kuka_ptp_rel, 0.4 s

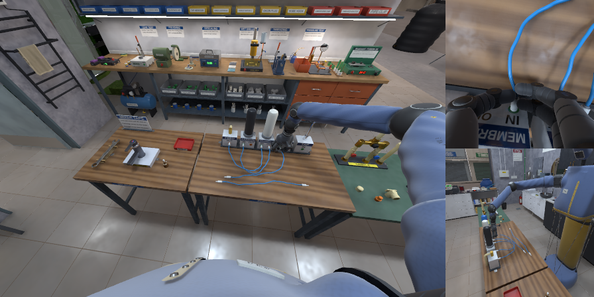R joints 83 41 -109 75 -62 -2 36, 880 -383 43, 7 -1 -100, 0 100 -1, 0, tips 0 -18 160, 15 1 159, -15 5 161. Torso joints 844. Base. Camera 137 -4 859, 68 3 -74, 4 -100 0

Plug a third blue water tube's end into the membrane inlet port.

PTP_REL {A1 1.26, A2 1.60, A3 0.24, A4 4.73, A5 -0.78, A6 -1.79, A7 1.97}
GRIP(37.5)
SET_thumb({thumb_x 0.0, thumb_y -39.2, thumb_z 17.1})
SET_index({index_x 0.0, index_y 46.2, index_z 12.6})
SET_middle({middle_x 0.0, middle_y 45.1, middle_z 13.4})
